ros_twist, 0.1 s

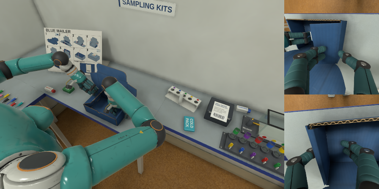R 451 -91 21, 8 -5 -100, 1 100 -5, 56, tips 0 -39 145, 12 31 146, -12 37 147. L 456 97 96, 15 -42 -90, 1 91 -42, 32, tips 0 26 146, 12 -22 145, -12 -24 147. Base. Camera 63 -462 724, 59 35 -72, 50 -87 -1

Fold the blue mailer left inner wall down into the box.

right_twist: {linear: {x: 0.000, y: 0.000, z: 0.000}, angular: {x: 0.00, y: 0.00, z: 0.00}}
right_gripper: {position: 0.060}
right_thumb: {thumb_x: 0.000, thumb_y: 0.000, thumb_z: 0.000}
right_index: {index_x: 0.000, index_y: 0.012, index_z: 0.000}
right_middle: {middle_x: 0.000, middle_y: 0.000, middle_z: 0.000}
left_twist: {linear: {x: 0.000, y: 0.000, z: 0.000}, angular: {x: 0.00, y: 0.00, z: 0.00}}
left_gripper: {position: 0.034}
left_thumb: {thumb_x: 0.000, thumb_y: 0.000, thumb_z: 0.000}
left_index: {index_x: 0.000, index_y: 0.000, index_z: 0.000}
left_middle: {middle_x: 0.000, middle_y: 0.000, middle_z: 0.000}
cmd_vel: {linear: {x: 0.000, y: 0.000}, angular: {z: 0.00}}
